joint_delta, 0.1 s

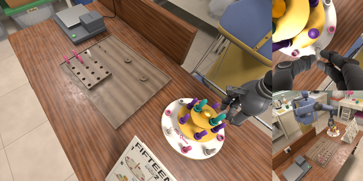R joints 116 -3 -109 116 -61 16 -10, 500 199 102, -3 -3 -100, -78 -62 4, 3, tips 0 -14 176, 15 15 178, -15 7 176. Torso joints 574. Camera 898 178 594, -26 -43 -86, -85 52 0

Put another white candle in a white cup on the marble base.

R493498495500502491500497t500504498i500493497m500500500
